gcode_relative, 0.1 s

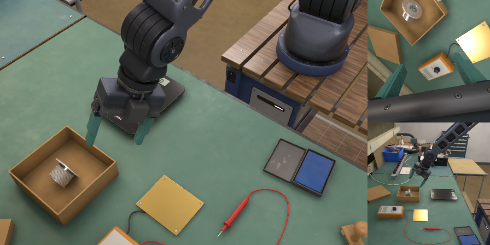R 800 -193 1016, 39 -15 -91, -79 45 -42, 86. Camera 1066 181 1600, -50 -39 -77, -62 78 0

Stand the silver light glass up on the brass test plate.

G91 G1 X5.4 Y-8.7 Z-7.2 A1.2 B0.4 C-4.0 S86.0
